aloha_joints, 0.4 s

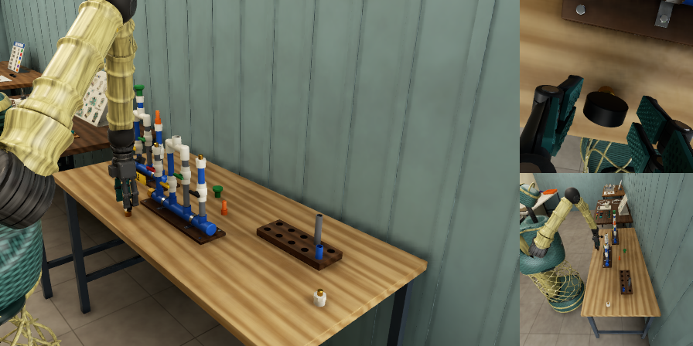R joints 137 -14 34 113 -31 -27 78, 570 131 64, 0 0 -100, -27 -96 0, 58. Torso joints 538. Base. Camera -257 -1084 720, 74 57 -36, 62 -78 3
[2.384, -0.242, 0.587, 1.967, -0.547, -0.479, 1.358, 0.51, 0.538, 0.000, 0.000, 0.000]

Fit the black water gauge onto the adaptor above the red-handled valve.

[2.363, -0.263, 0.568, 1.962, -0.550, -0.449, 1.360, 0.51, 0.538, 0.000, 0.000, 0.000]
